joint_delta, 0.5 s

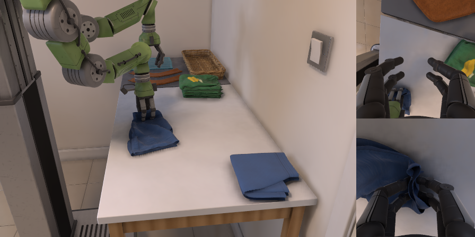R joints -58 10 6 74 132 120 93, 310 122 793, 4 -15 -99, -24 96 -16, 2, tips 18 -11 143, 18 7 142, -18 10 143, -18 -9 143. L joints 34 -39 73 72 130 135 -72, 345 381 936, 0 0 -100, 98 22 0, 50, tips 19 33 147, 18 -33 147, -18 -33 147, -18 33 147. Torso joints 803. Base. Camera 308 -971 1336, 11 89 -45, 99 -12 -1

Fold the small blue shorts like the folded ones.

R492519494470476511501498t500522488i500471483m500467480r500533480 L499501500499500500500500t500500500i500500500m500500500r500500500
